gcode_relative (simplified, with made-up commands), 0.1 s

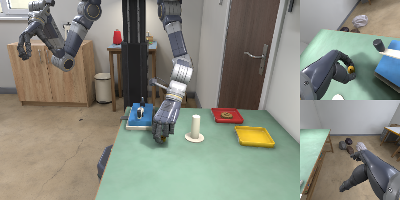R 498 -276 279, 27 49 -83, 92 -39 7, 96, tips 15 -12 123, 21 106 124, 4 106 125, -13 107 122, -28 104 102. L 643 201 16, 0 0 -100, -91 43 0, 22, tips 15 -26 125, 24 -61 126, 7 -64 126, -10 -40 66, -21 -39 59. Base. Camera 1362 220 459, -92 -8 -38, -9 100 1

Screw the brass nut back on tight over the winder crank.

T2 G91 G1 X0.0 Y0.0 Z0.0 A0.0 B0.0 C0.0 S7.7
T2 M100 (thumb) 0.4 -4.8 -0.4
T2 M100 (index) -0.3 2.8 -0.1
